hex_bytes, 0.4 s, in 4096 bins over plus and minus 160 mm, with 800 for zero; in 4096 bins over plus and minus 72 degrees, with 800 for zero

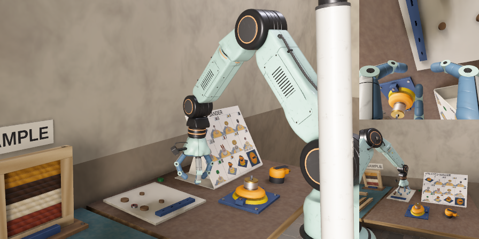R 67 426 1201, 1 100 0, -12 0 99, 52, tips 0 -34 135, 30 17 136, -30 17 135. Base. Camera 1365, 1 18 98, 100 -3 0

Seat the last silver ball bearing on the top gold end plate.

D7573B8DC7FC80A7D5A1F800800800800800800800800800800800800
